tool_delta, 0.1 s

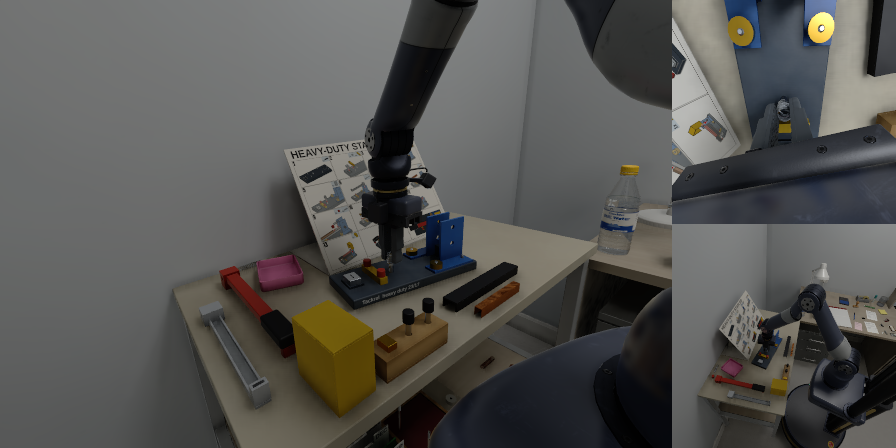R 90 258 567, 0 100 0, 63 0 -77, 16. Camera 318, -2 31 95, 100 8 0

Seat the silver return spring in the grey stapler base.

R500500506500500500496
